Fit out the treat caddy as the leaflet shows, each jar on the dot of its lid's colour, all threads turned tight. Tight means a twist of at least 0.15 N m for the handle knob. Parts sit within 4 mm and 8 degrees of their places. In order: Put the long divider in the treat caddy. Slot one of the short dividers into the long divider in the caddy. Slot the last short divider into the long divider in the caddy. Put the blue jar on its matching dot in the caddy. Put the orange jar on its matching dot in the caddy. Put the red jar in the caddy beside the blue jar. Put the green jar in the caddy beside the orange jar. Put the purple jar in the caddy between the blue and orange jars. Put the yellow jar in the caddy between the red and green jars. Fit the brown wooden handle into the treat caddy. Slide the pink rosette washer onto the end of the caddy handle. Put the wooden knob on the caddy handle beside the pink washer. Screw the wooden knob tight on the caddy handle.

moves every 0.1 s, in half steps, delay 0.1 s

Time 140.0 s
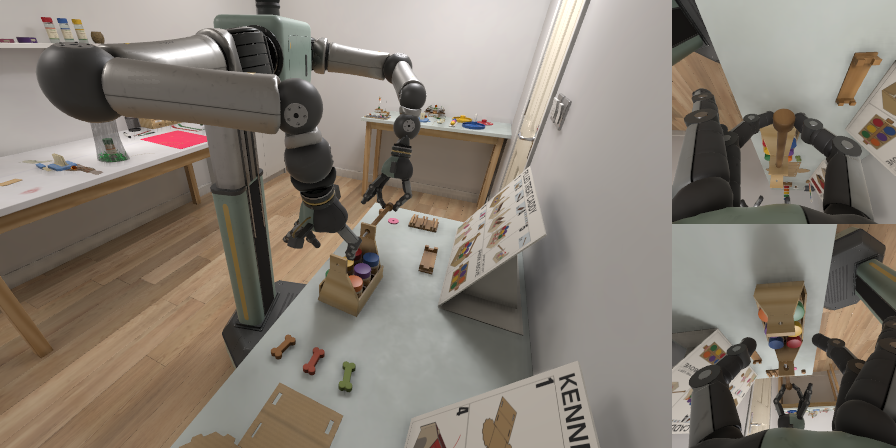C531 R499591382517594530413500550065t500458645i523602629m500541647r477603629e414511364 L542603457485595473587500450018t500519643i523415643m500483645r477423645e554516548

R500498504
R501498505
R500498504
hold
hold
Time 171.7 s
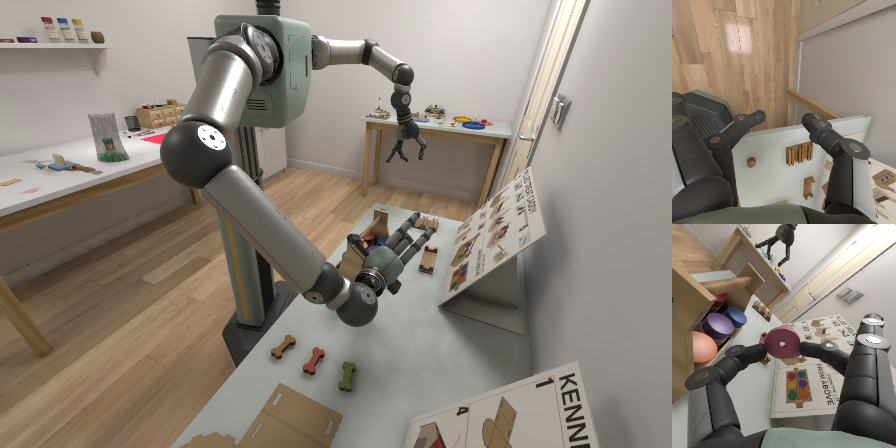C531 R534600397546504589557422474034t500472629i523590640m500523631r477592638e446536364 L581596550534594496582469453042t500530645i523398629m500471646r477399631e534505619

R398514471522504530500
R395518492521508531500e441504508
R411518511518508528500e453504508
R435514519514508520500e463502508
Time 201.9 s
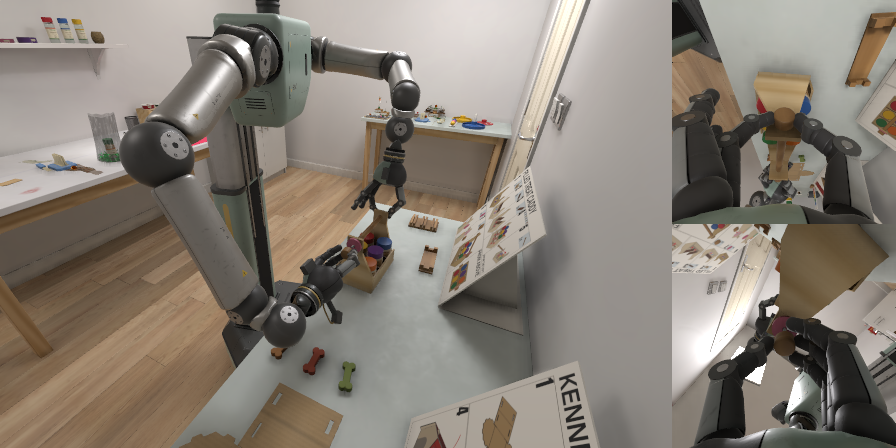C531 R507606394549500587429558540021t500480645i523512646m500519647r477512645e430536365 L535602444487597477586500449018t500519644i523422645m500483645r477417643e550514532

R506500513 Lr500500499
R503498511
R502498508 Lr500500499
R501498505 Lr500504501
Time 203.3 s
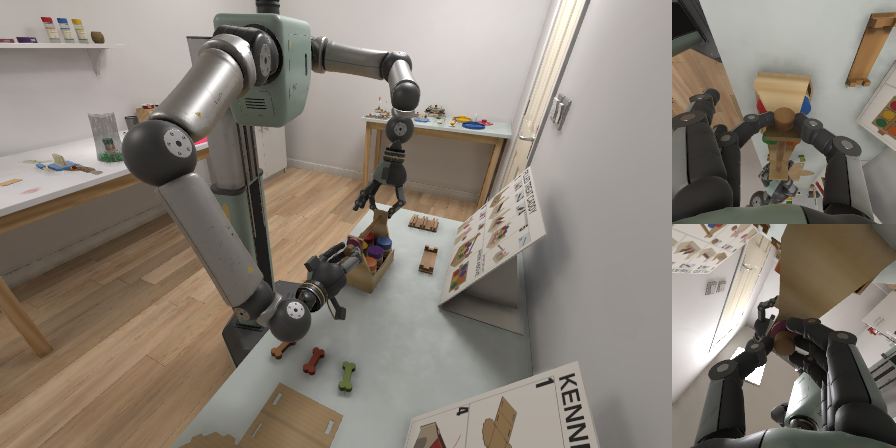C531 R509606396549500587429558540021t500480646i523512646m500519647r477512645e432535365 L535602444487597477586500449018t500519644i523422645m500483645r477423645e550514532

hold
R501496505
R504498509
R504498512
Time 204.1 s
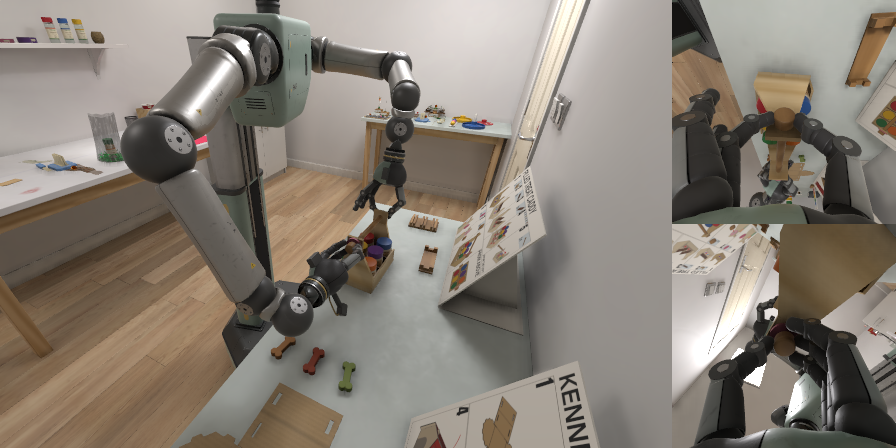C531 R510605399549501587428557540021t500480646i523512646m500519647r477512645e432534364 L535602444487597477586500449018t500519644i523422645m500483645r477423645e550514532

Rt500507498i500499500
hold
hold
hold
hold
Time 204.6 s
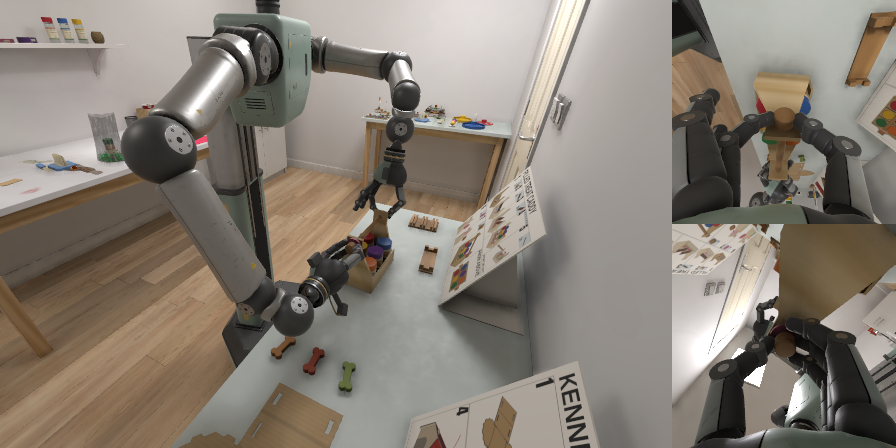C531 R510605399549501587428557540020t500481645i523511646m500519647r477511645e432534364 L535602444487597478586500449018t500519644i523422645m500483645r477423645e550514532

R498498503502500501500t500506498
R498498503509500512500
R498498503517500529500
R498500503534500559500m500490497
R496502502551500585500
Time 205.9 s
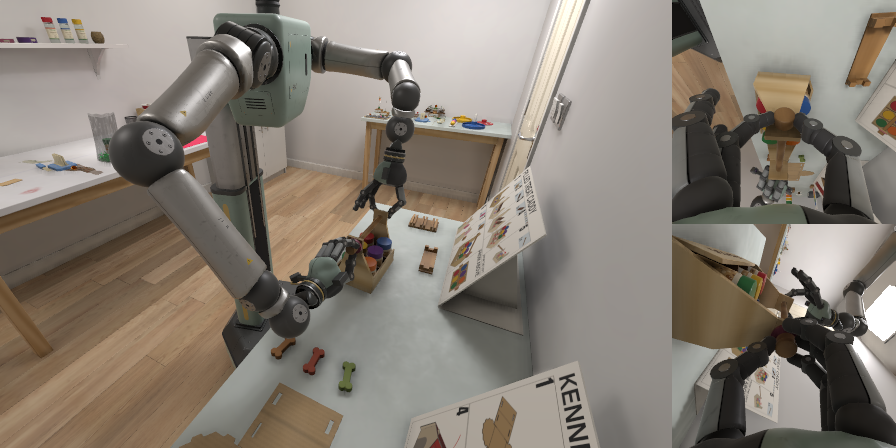C531 R509606399551497586468407516019t500483645i523507644m500520647r477509645e425536367 L535602444487597478586500449018t500519644i523422645m500483645r477423645e550514532

R496496502560500598500t500509496i500501500m500486496
R498496503559500599500t500507497m500486496r500499500 Lt500470484m500541475
R498496503557500598500t500506498i500502501m500487496
R498498503559500599500t500505498r500500499
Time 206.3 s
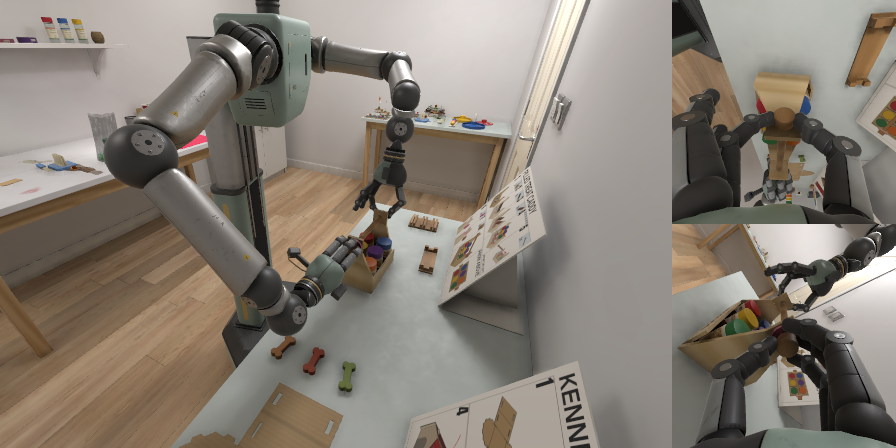C531 R508606400553498585540413472019t500484645i523507644m500521648r477509645e422538368 L535602444487597478586500449018t500519644i523422645m500483645r477423645e550514532

R498498503559500599500r500501500
R499498502558498601500i500501500
R499500502559498599500t500505498
R499502502559500599500
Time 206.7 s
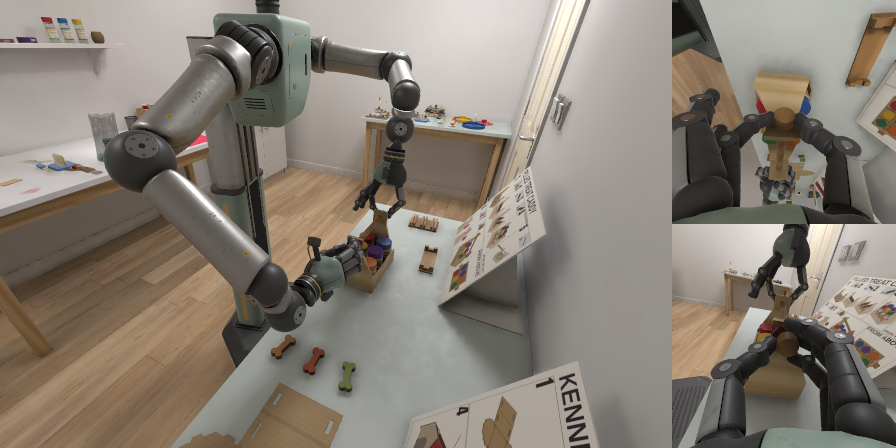C531 R509605400554500584583482447020t500484645i523509645m500522648r477509645e421541370 L535602444487597478586500449018t500519644i523422645m500483645r477423645e550514532

R499502502558500601500m500486496r500499500
R498502503558498601500t500507498i500499500m500484495
R499502502559498602500t500509497r500498499e526518504
R501502503557500598500
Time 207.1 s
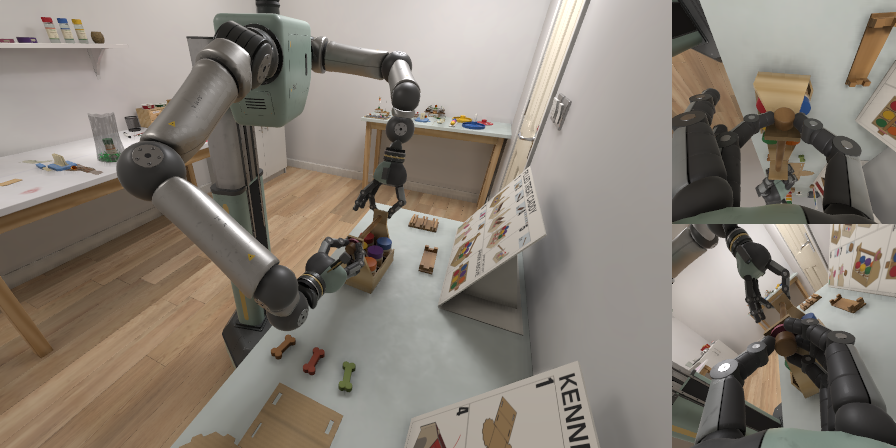C531 R509604399553502585565564458020t500482645i523509645m500520648r477509645e423546372 L535602444487597478586500449018t500519644i523422645m500483645r477423645e550514532

R500502504549500581500m500488496
R497502505537500562500e520508498
R498500503520498536500t500508497i500501500r500501500
R498500503506498513500
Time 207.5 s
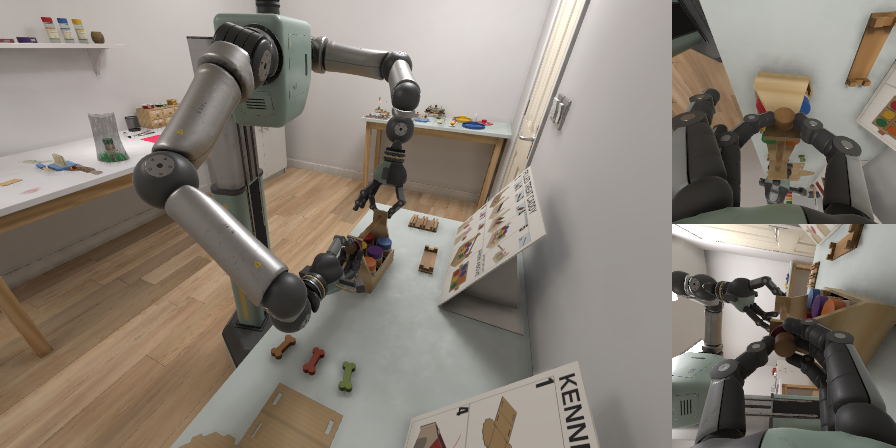C531 R509605399552502586512599490020t500482646i523508645m500519647r477508645e426550373 L535602444486597478586500449018t500519644i523422645m500483645r477423645e550514532

hold
Rt500508497
Rt500507498m500491497
R498498503499500497500t500502499m500497499
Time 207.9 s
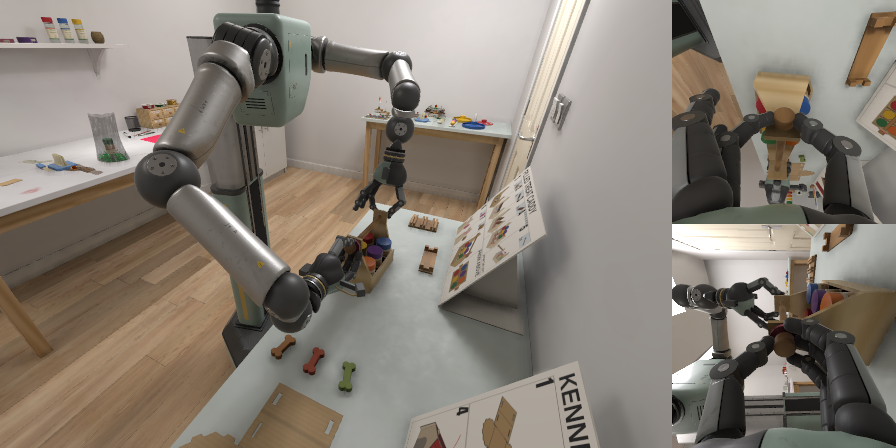C531 R509605399551503586506600494020t500481646i523509645m500519647r477509645e427549373 L535602444487597478586500449018t500519644i523422645m500483645r477423645e550514532

R498498503498500496500t500499500m500501500
R498498503496500495500i500501500r500501500
R498498503495500492500m500501500
R498498503491500485500t500499500i500502500m500501500r500502500
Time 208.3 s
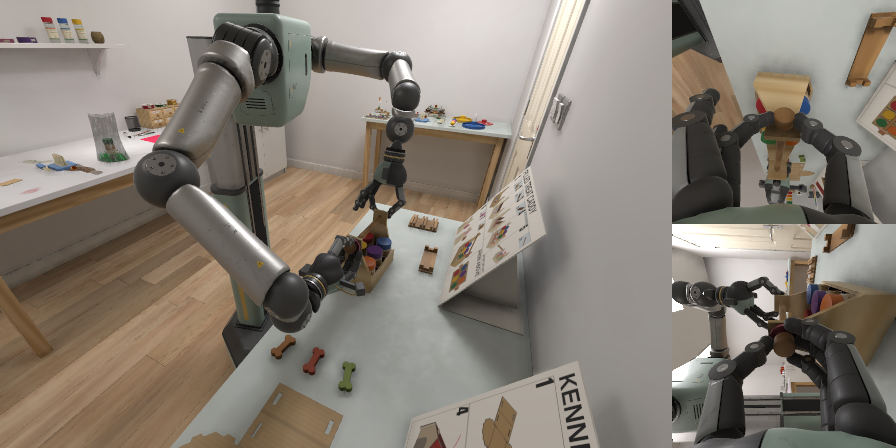C531 R509605399551503586509599492023t500479646i523509645m500520648r477509645e427549373 L535602444487597478586500449018t500519644i523422645m500483645r477423645e550514532

R498498503481500470500t500497500i500504500m500503500r500504500
R497498505466500441500t500494499i500510501m500506499r500510501
R497498505452500417500t500492498i500512501m500506499r500513501
R495498504446500408500t500494499i500511501m500503499r500511501
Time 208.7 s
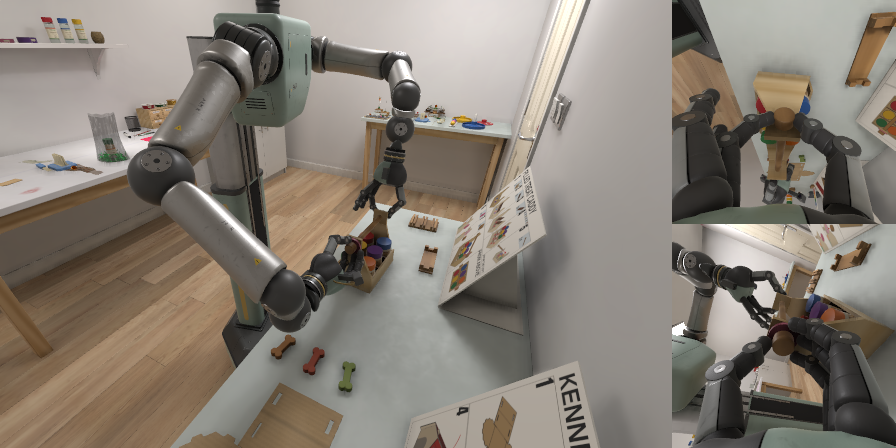C531 R509605399552502586541587473031t500475646i523516645m500524647r477515645e425548372 L535602444487597478586500449018t500519644i523422645m500483645r477423645e550514532

R495500504443500406500t500498500r500507501
R497500505444500404500t500501500
R498500503445500406500
R497500501444502404500
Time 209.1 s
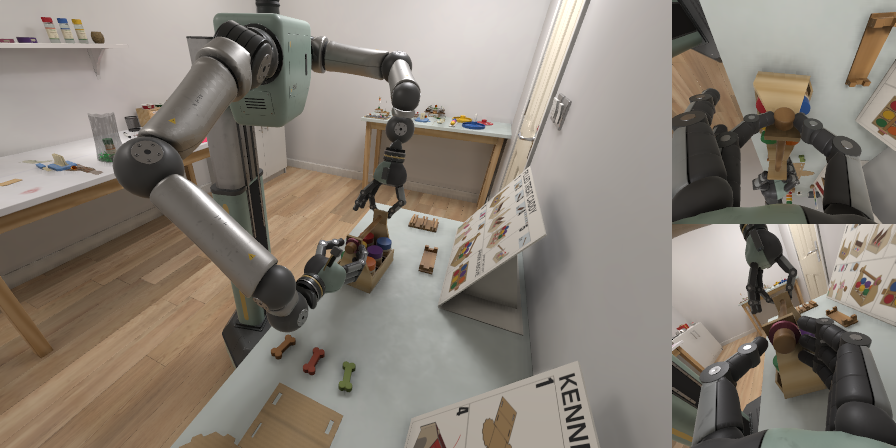C531 R509606400553501585583522448036t500472645i523524646m500526646r477524646e422543371 L535602444487597478586500449018t500519644i523422645m500483645r477423645e550514532

R496500502444502404500
R498500503443500406500
R499500502444500407500m500499500
R499502502445500406500
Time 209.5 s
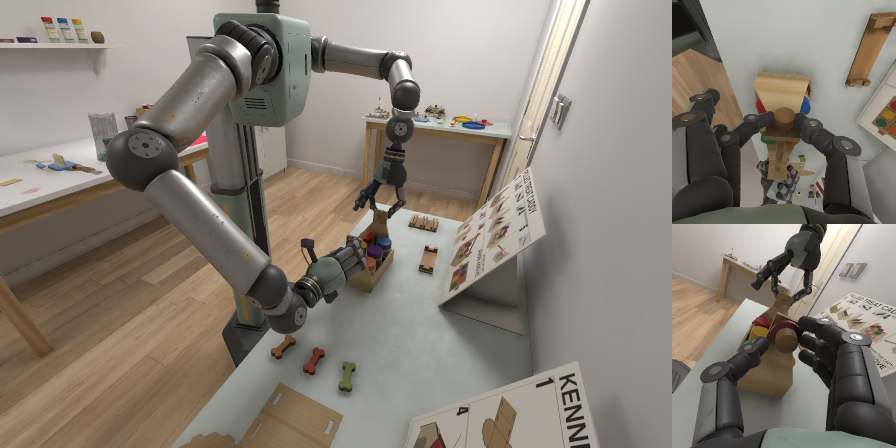C531 R509606400553499585563434460035t500473645i523525646m500526646r477524646e422539369 L535602444487597478586500449018t500519644i523422645m500483645r477423645e550514532

R502500501444500404500
R502500501443502406500
R500500500443502406500
R500498500444500404500
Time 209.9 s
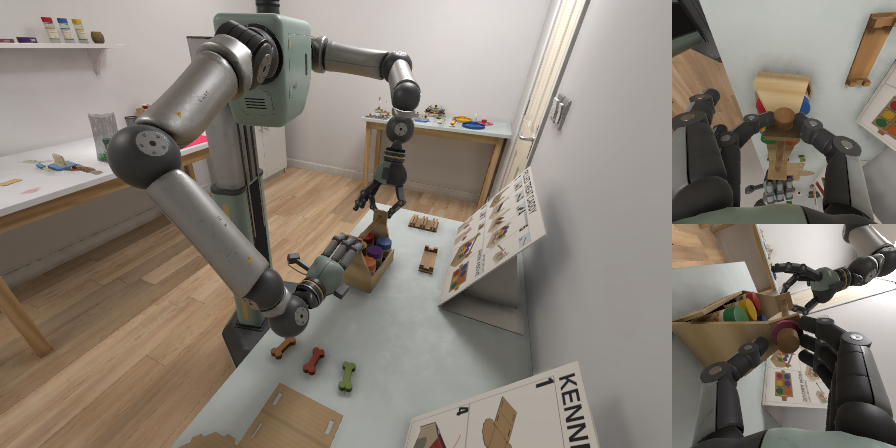C531 R509607399552498585508401492035t500473645i523525646m500525647r477524646e424538368 L535602444487597478586500449018t500519644i523422645m500483645r477423645e550514532

R502498501444500404500
R502498501443500406500
R502496501443500406500
R502496501444500404500
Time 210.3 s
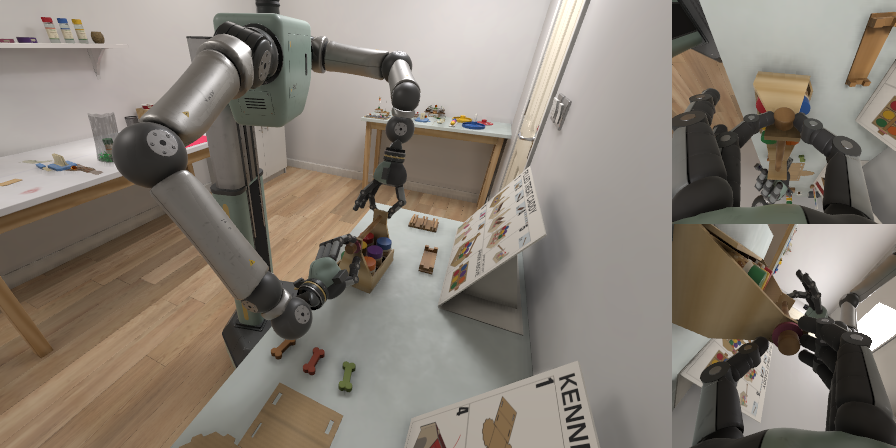C531 R510606399550498587441426532035t500473645i523525646m500526647r477524646e427537366 L535602444487597478586500449018t500519644i523422645m500483645r477423645e550514532

R500496500444500404500
R500496500444502404500
R499494502444502404500
R498494503443500406500
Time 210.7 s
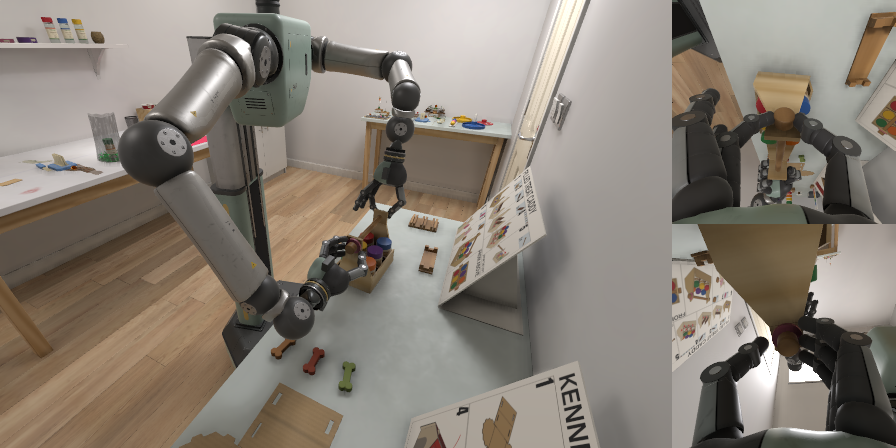C531 R510606399549499587413501549035t500473645i523525646m500525647r477524646e430535365 L535602444487597478586500449018t500519644i523422645m500483645r477423645e550514532

R498494503443500406500
R499496502444500404500
R498496503446500408500
R498496503454500422500
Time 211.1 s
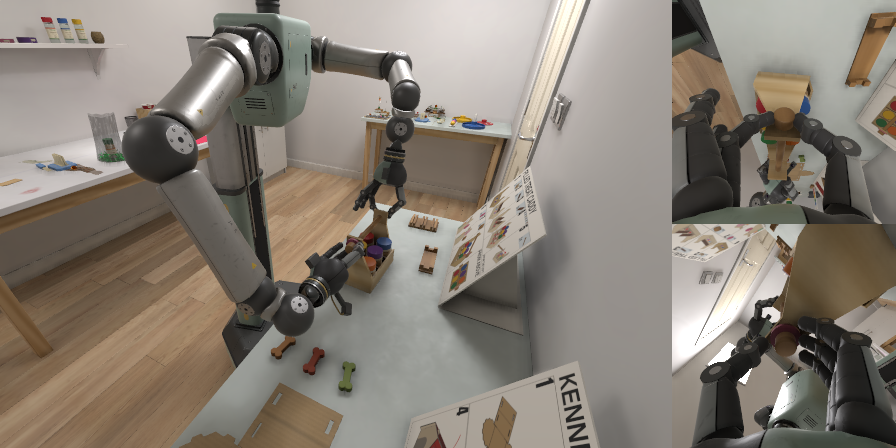C531 R510606399549501587442575532035t500473645i523525646m500525647r477524646e433534364 L535602444487597478586500449018t500519644i523422645m500483645r477423645e550514532

R498496503463500438500
R498496503476500462500
R498498503488500481500
R498498503495500490500
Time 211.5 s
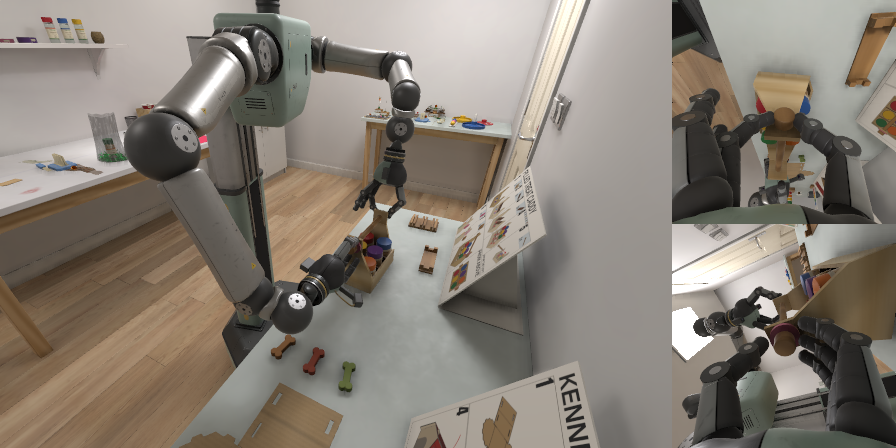C531 R510605399550502587477597511035t500473645i523525646m500525647r477524646e434532364 L535602444487597478586500449018t500519644i523422645m500483645r477423645e550514532

hold
hold
hold
R497496501501500503500t500503500i500498500m500497500r500497500
R497496501503500507500t500507500i500494500m500493500r500494500
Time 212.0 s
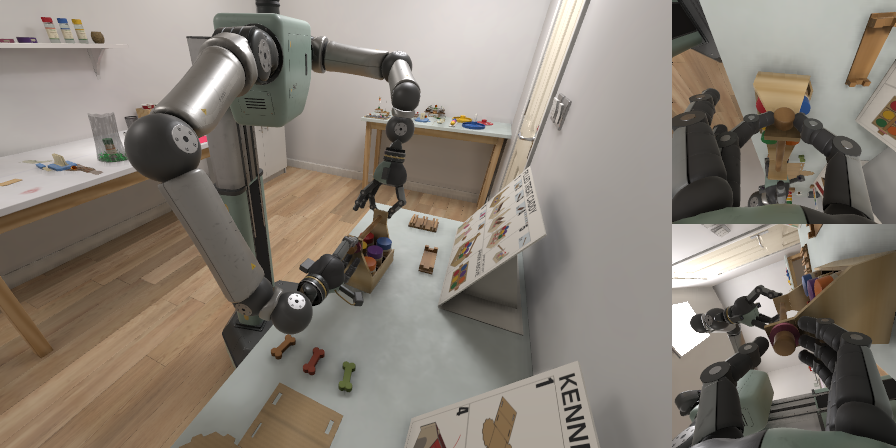C531 R510605399550502586479597510034t500473645i523525646m500525647r477524646e434533364 L535602444487597478586500449018t500519644i523422645m500483645r477423645e550514532

R497496501508500514500t500510500i500491500m500490500r500490500
R497496501514500523500t500503500i500500501m500499500r500500501
R497498501523500535500t500508497i500497499m500496498r500497499
R499500502530500551500t500518492i500492497m500489496r500492497
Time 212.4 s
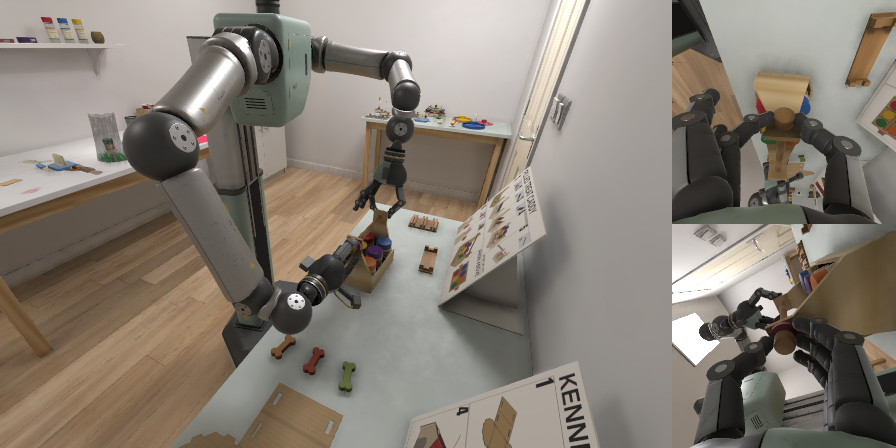C531 R509605399550502587466592518024t500479645i523519647m500521647r477519647e434532364 L535602444487597478586500449018t500519644i523422645m500483645r477423645e550514532

R499500502540500569500t500528486i500485495m500483494r500485494
R499500502551500585500t500523488i500489496r500488495
R498504503554500592500t500517492i500494498m500480493r500494498
R496504502556500593500t500518491i500497499m500475491r500496499
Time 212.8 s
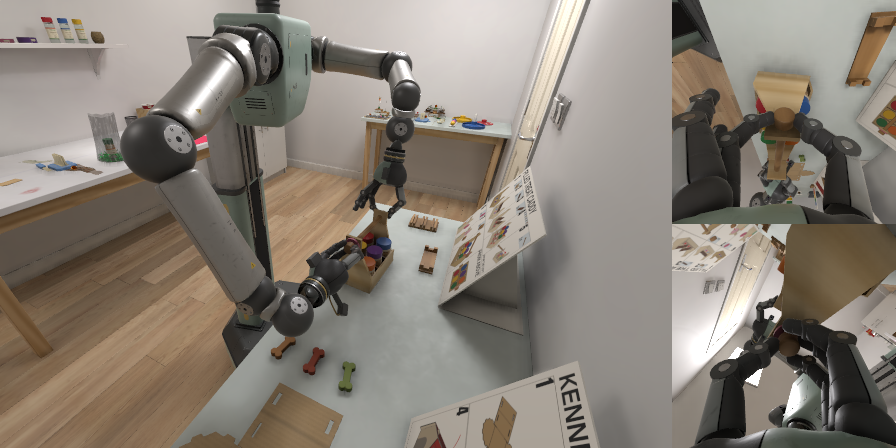C531 R509605399549501587424550542019t500487642i523507642m500523647r477508643e432534364 L535602444486596478586500449018t500519644i523422645m500483645r477423645e550514532

R496502502554500592500t500521490i500497499m500473490r500495499 Lm500541476
R498500503554500592500t500522489i500496499m500472490r500494498
R499500502554502592500r500493498
R496500502554502592500m500471489
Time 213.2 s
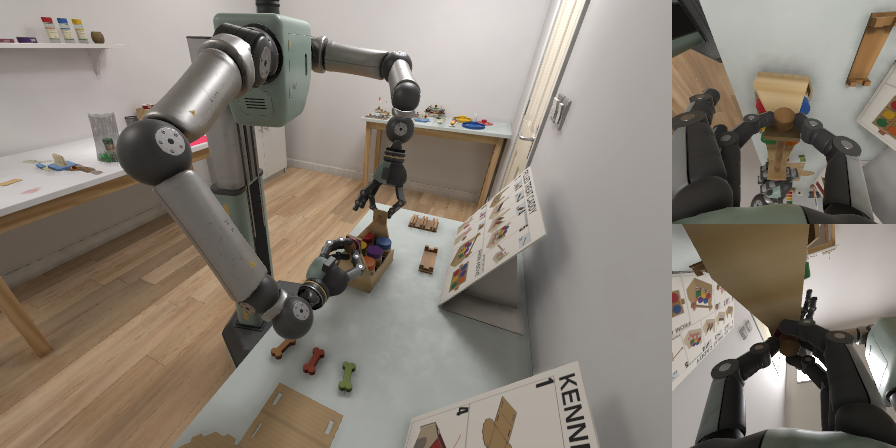C531 R509606399550498587420461545018t500488642i523503641m500524648r477506642e429536366 L535602444486597478586500449018t500519644i523422645m500483645r477423645e550514532

R495500504554500592500t500520490m500470489r500497500
R496498502556500593500t500518491i500501501m500472490r500501501
R498498503556500593500t500516493m500475492r500503502
R497498505556500593500t500515493i500503502m500478493r500504502
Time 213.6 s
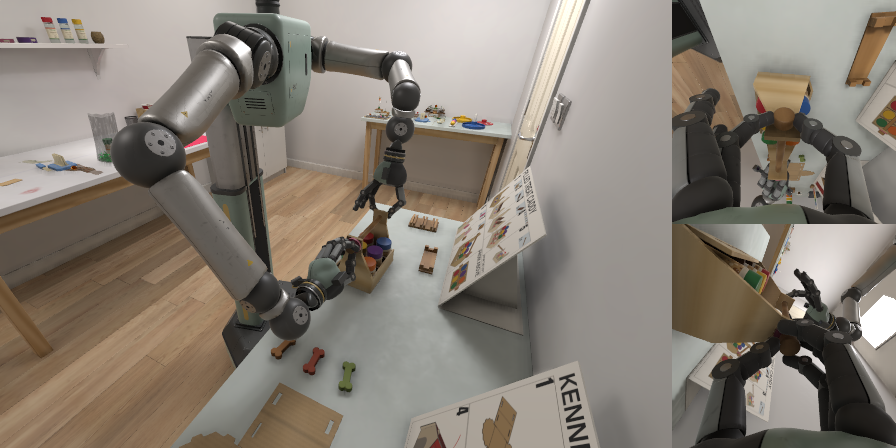C531 R509607399551497586461410520018t500487643i523503641m500524648r477504642e426537367 L535602444486597478586500449018t500519644i523422645m500483645r477423645e550514532

R495496504554500592500t500513494r500505502
R495496504554500592500t500512495i500503501m500479494r500505502
R497496505555500594500t500510496i500503501m500480494
R498496503553500593500t500509496m500479493r500505502e493498500
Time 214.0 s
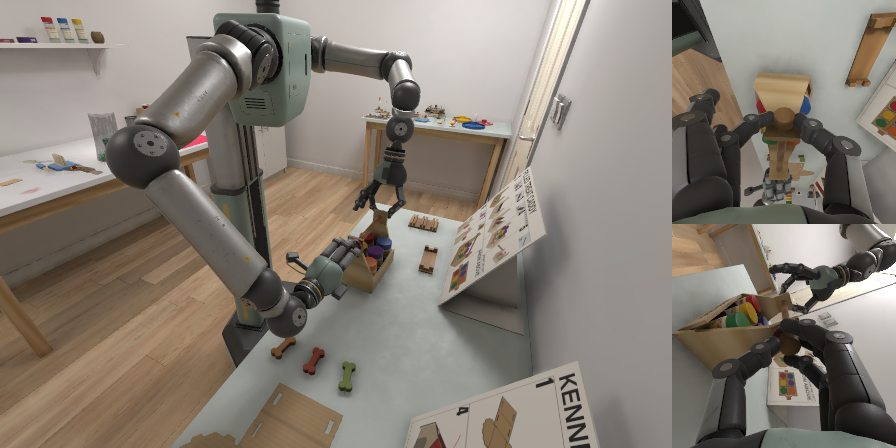C531 R508606399553498585538411474019t500487643i523506643m500524648r477505643e422538368 L535602444487597478586500449018t500519644i523422645m500483645r477423645e550514532

R498496503554500592500i500502501m500478493
R498496503556500593500t500508497m500480494
R498498503556500593500
R499500502556498593500m500479493
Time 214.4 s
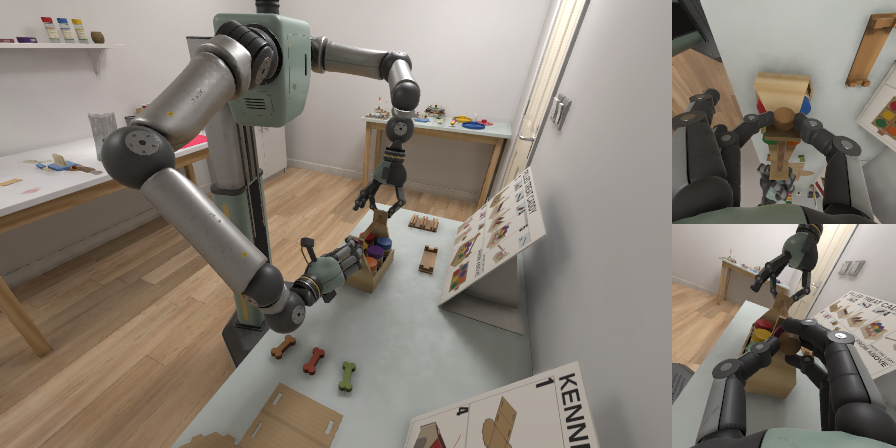C531 R508605399554499584581472448020t500487643i523508644m500525648r477508644e420539369 L535602444487597478586500449018t500519644i523422645m500483645r477423645e550514532

R499500502555498594500t500507497i500501500m500480494
R498500503551500590500t500506497m500477492r500499499
R498502503538500568500
R497504505527500544500
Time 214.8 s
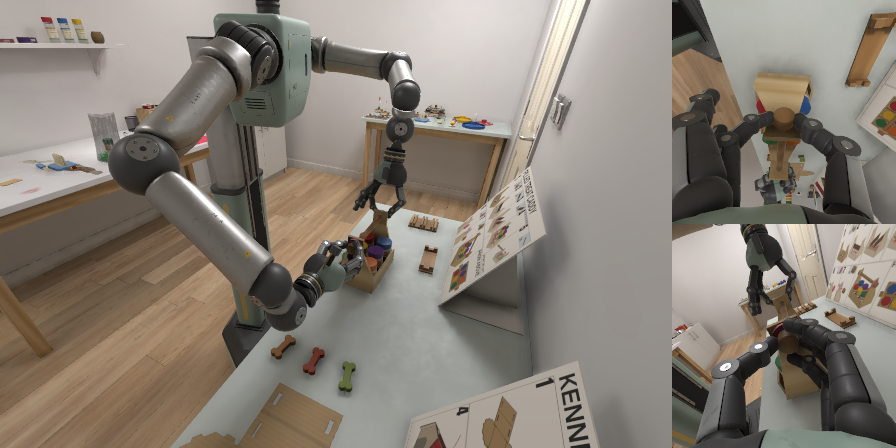C531 R509604399553502585578538450020t500485644i523508644m500523648r477509644e421542370 L535602444487597478586500449018t500519644i523422645m500483645r477423645e550514532

R497504505520500533500t500512496i500499500r500498500
R495502504518498532500t500515494i500498499m500479492r500497499
R495502504516498531500t500516493i500497499r500497499
R497504505519500535500m500478492
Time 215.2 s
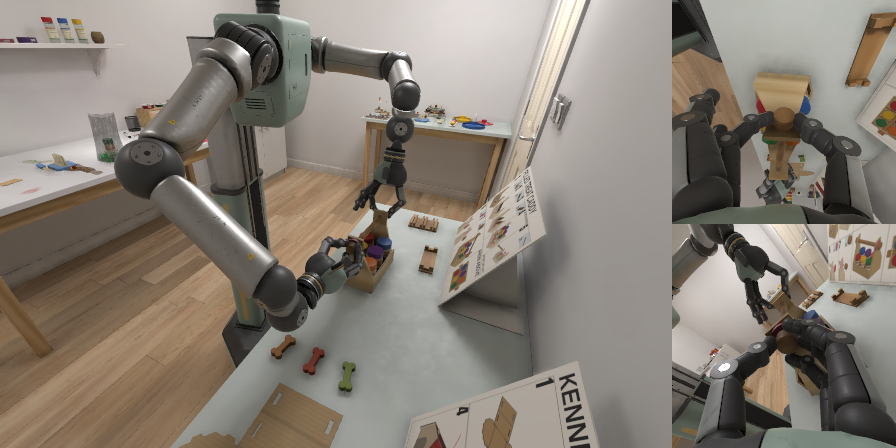C531 R509604399552502585564565459020t500484644i523507643m500522648r477507643e422544371 L535602444487597478586500449018t500519644i523422645m500483645r477423645e550514532

R498504503533500558500t500515494i500499500m500479492r500499500
R498504503546500578500
R500504504545500577500
R498504503535500561500t500514495i500501501m500480493r500501501
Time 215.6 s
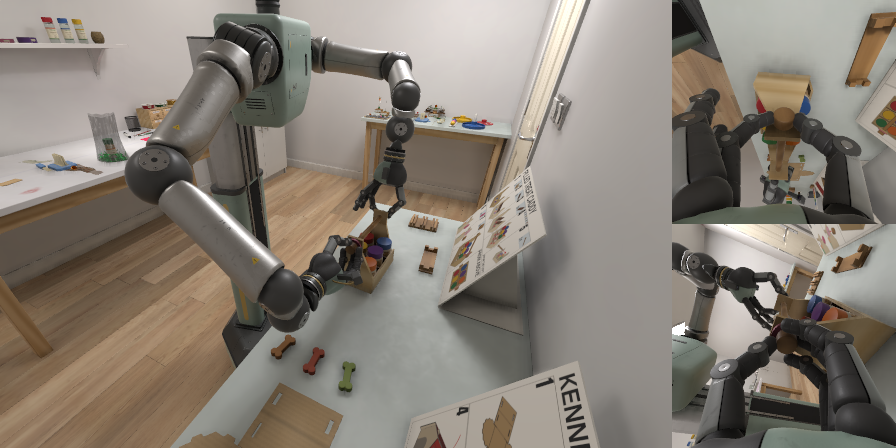C531 R509604399552502585528594481020t500484644i523506643m500521647r477505643e425547372 L535602444487597478586500449018t500519644i523422645m500483645r477423645e550514532

R497502505519498535500t500513495
Ri500501500m500481493
R497502505499500502500t500512495i500501500r500501500
Rt500512496m500482494
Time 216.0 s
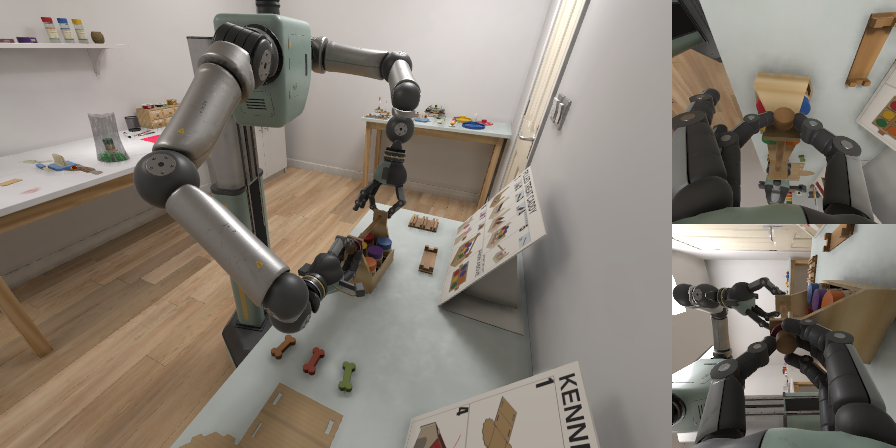C531 R509604399551502586506600494020t500483645i523507644m500521647r477506644e427549373 L535602444486597478586500449018t500519644i523422645m500483645r477423645e550514532

Rt500511496i500502500r500501500
R498498503500500500500t500512496
hold
hold
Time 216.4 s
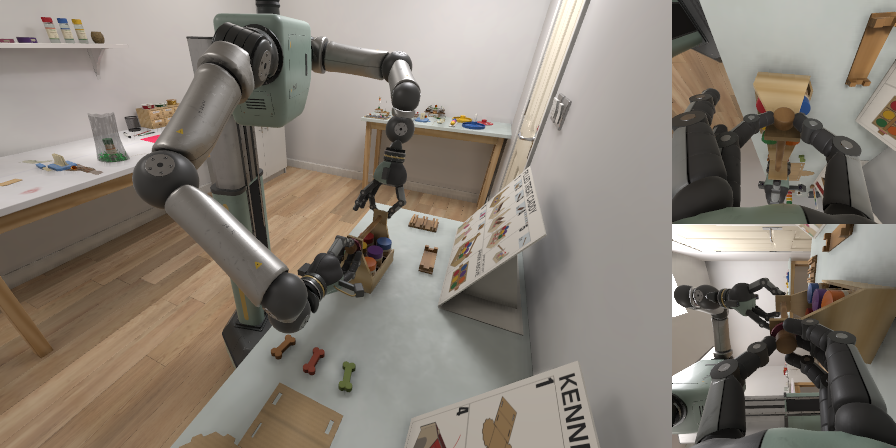C531 R509604399551502586506600494020t500483645i523509644m500521648r477507644e427549373 L535602444487597478586500449018t500519644i523422645m500483645r477423645e550514532

hold
R498498503500500500500
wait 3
Rt500511496m500483494
R500500504497500498500t500505498m500492497
R500502504496500495500t500499500m500500501
R498502503496500495500i500501500m500501500r500501500
R498500503494500494500m500501500
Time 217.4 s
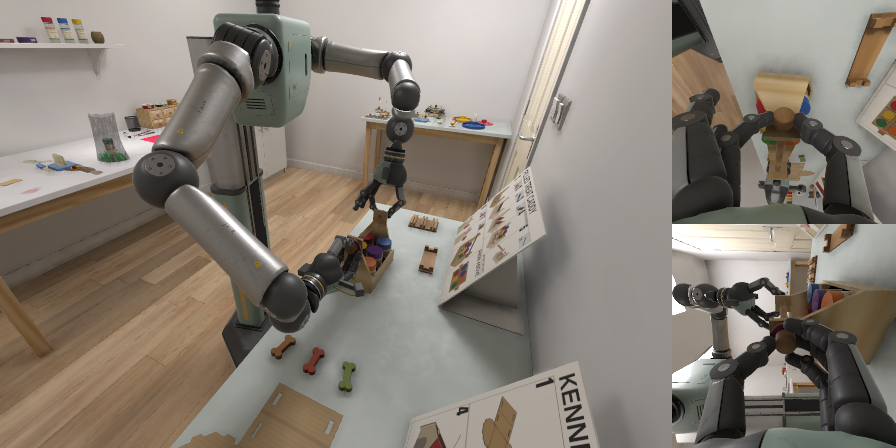C531 R509605399551502586507600493022t500482645i523509644m500521648r477507644e427549373 L535602444487597478586500449018t500519644i523422645m500483645r477423645e550514532

R499500506489500484500t500500499i500502500m500501499r500502500
R499498506482500468500i500503500m500502499r500503500
R497498505466500441500t500496500i500507501m500505500r500507501
R495500504450500418500t500493500i500511502m500507500r500513502
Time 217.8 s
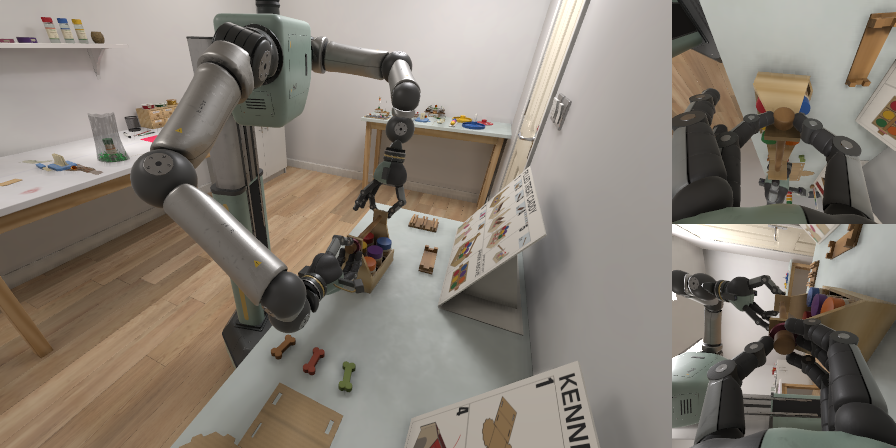C531 R509605399552502586520597485025t500479645i523511644m500522647r477509644e426549373 L535602444487597478586500449018t500519644i523422645m500483645r477423645e550514532

R495498504444500407500t500492500i500511502m500504500r500513502
R495498504444500407500t500495500i500508502m500500499r500510502
R497500505444500404500t500499500i500505501
R497500505442500403500 L498500503
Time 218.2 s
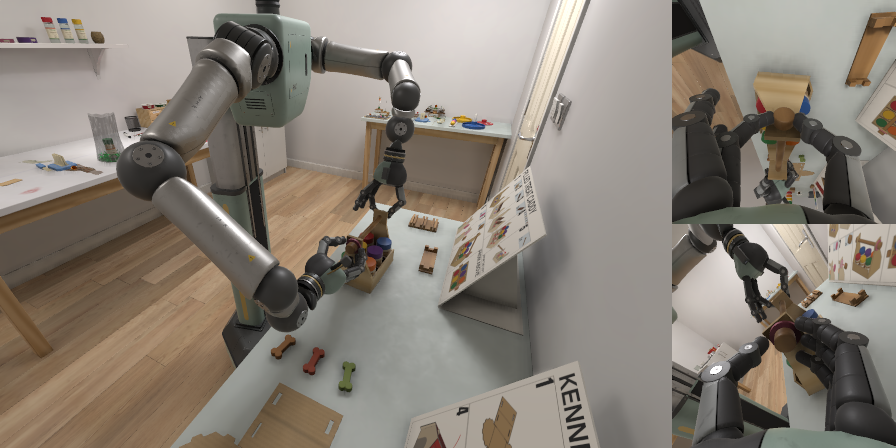C531 R508605399553502585572552454037t500472645i523522646m500527647r477522646e422544371 L535602444487597478586500449018t500519644i523422645m500483645r477423645e550514532

R496500502443500406500m500499500
R498500503444500404500r500501500
R499502502444500404500
R499500502445500406500
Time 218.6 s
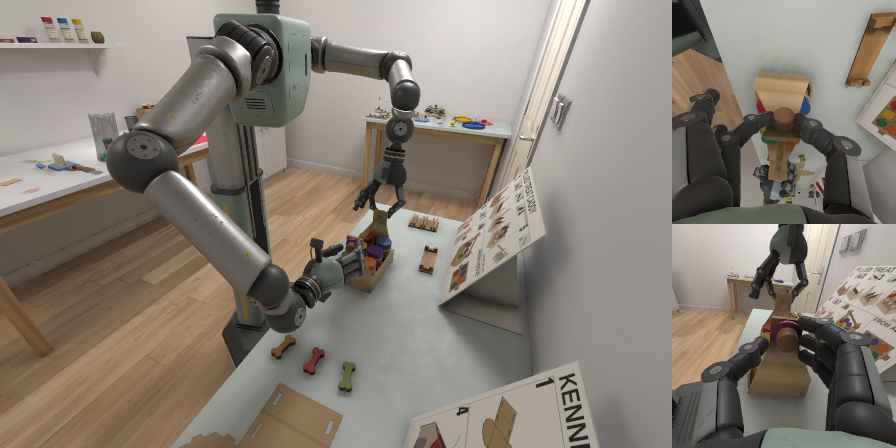C531 R508606400553500585581470449035t500473645i523524646m500526647r477524647e421540370 L535602444487597478586500449018t500519644i523422645m500483645r477423645e550514532

R499500502443500406500
R499500502444502404500
R500500500444502404500
R502500501442500403500
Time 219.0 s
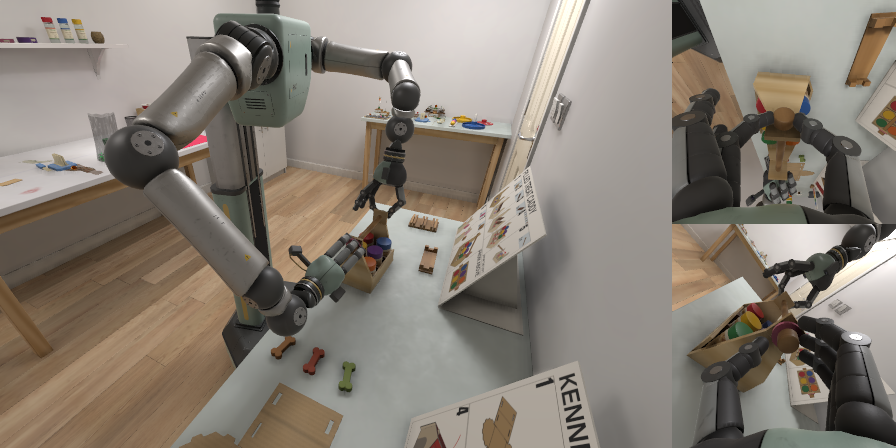C531 R508606399553497585525405481035t500473645i523524646m500526647r477525647e423538368 L535602444487597478586500449018t500519644i523422645m500483645r477423645e550514532

R502498501443500406500
R503498499444500407500
R500498500443500406500
R502496501444500404500
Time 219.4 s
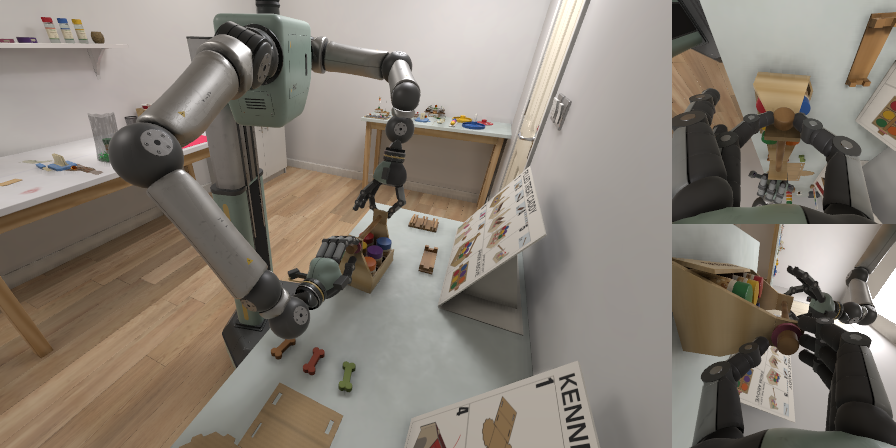C531 R509606399551497586464409519035t500473645i523524646m500526647r477525647e426537367 L535602444487597478586500449018t500518644i523422645m500483645r477423645e550514532

R502496501445500406500
R500496500444502407500
R499496502443502406500
R499496502443500406500
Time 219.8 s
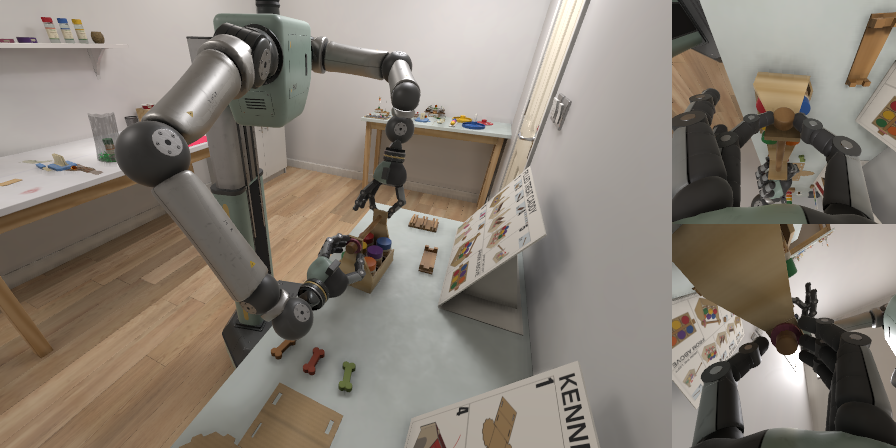C531 R509606399550498587417470547035t500473645i523524646m500526647r477525647e429536365 L535602444487597478586500449018t500518644i523422645m500483645r477423645e550514532

R499494502444500404500
R499494502444500404500
R498494503444500404500
R498496503445500410500
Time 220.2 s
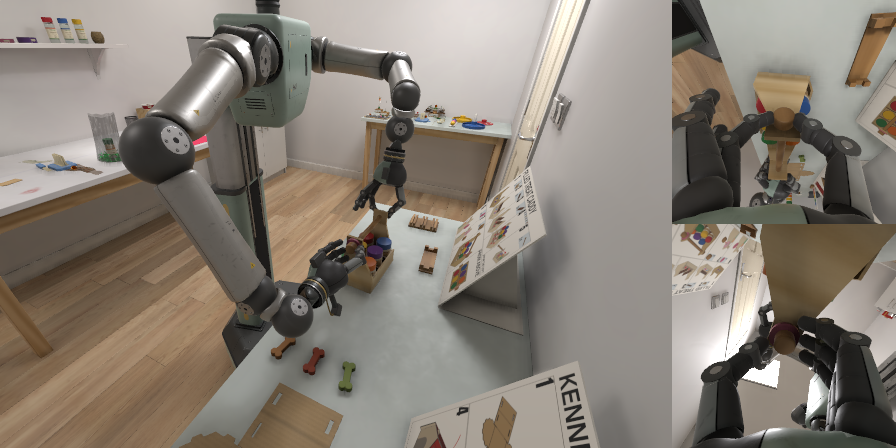C531 R509606399549501587425551542035t500473645i523524646m500526647r477525647e432534364 L535602444487597478586500449018t500518644i523422645m500483645r477423645e550514532

R498496503454500422500
R498496503463500438500
R498498503477500460500
R498498503488500481500
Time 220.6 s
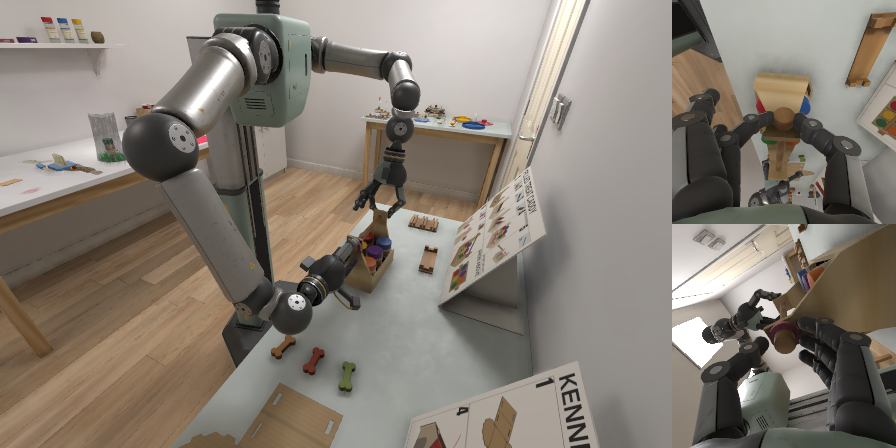C531 R509605399550502587470594515035t500473645i523524646m500526647r477525647e434533364 L535602444487597478586500449018t500518644i523422645m500483645r477423645e550514532

R499498502494500491500
R499498502498500496500
hold
R498498503
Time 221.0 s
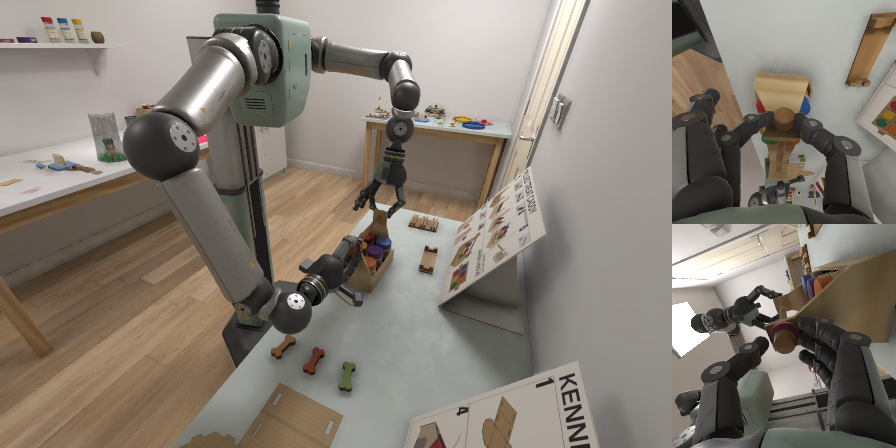C531 R509605399550502586480597509035t500473645i523524646m500526647r477525647e434533364 L535602444487597478586500449018t500518644i523422645m500483645r477423645e550514532

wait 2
R499496502501500503500t500504500i500497500m500496500r500497500
R499496502503500507500t500507500i500494500m500493500r500493500
R499496502509500512500t500510500i500491500m500490500r500490500
R498496503512500522500t500504499i500499500m500498500r500498500
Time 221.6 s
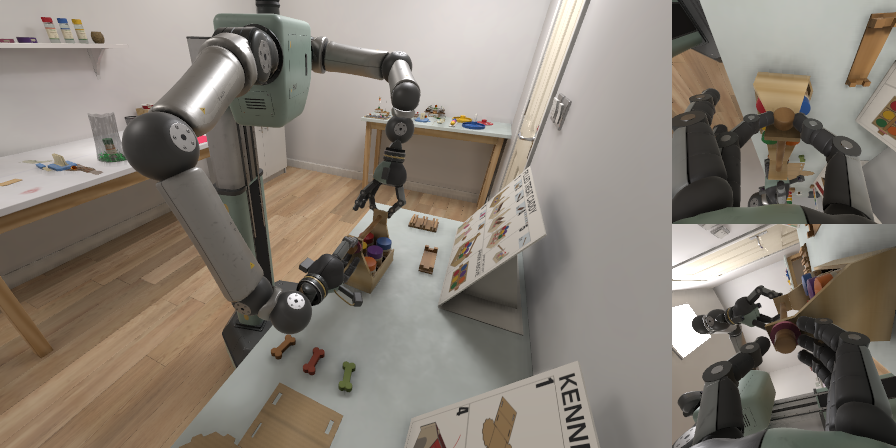C531 R509605399550502586477597511029t500476645i523522646m500523647r477522647e434532363 L535602444487597478586500449018t500518644i523422645m500483645r477423645e550514532

R499498502520500536500t500512495i500495498m500494498r500495498
R499500502531500552500t500522489i500490496m500487495r500491496
R499500502542500570500t500528485i500486494m500481492r500486494
R499502502549500584500t500522489i500491497m500481493r500491496
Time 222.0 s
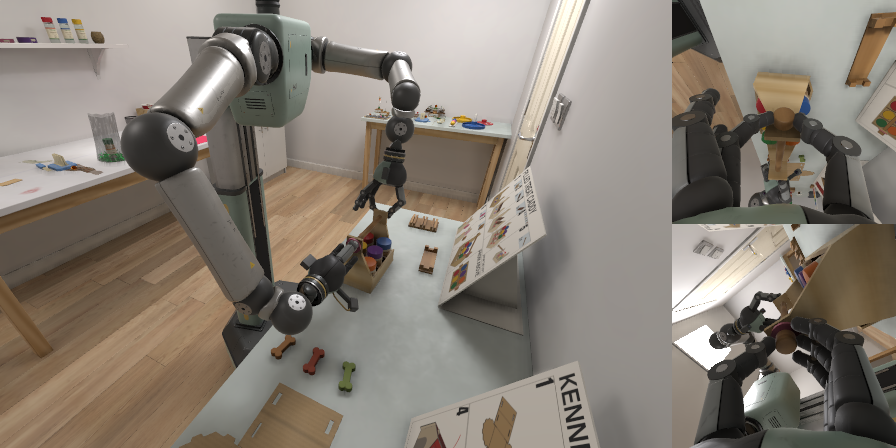C531 R509605399550502587452584526020t500483643i523515645m500521647r477515645e433533364 L535602444487597478586500449018t500519644i523422645m500483645r477423645e550514532

R498504503555500590500t500522489i500493498m500477491r500493498
R496506502557500594500t500521489m500474490
R496504502556500593500t500522489i500496499m500473490r500496499
R495502504554500592500m500472489r500497499
